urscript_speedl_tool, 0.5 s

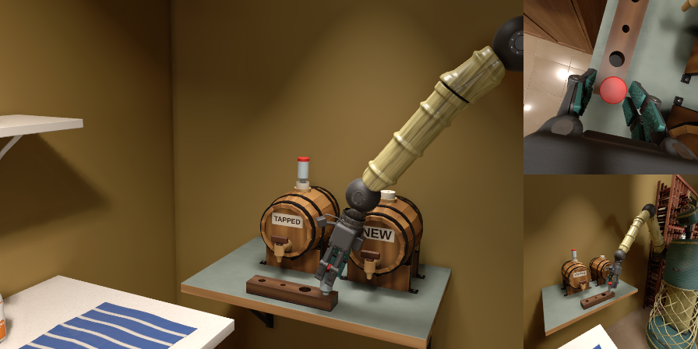R 185 516 1277, -31 94 14, 43 1 90, 56. Camera 613, 0 20 98, 100 -1 0

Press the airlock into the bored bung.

speedl(in_tool([0.000, 0.003, 0.043, -0.01, 0.01, 0.00]), a=5)
rq_move(127)
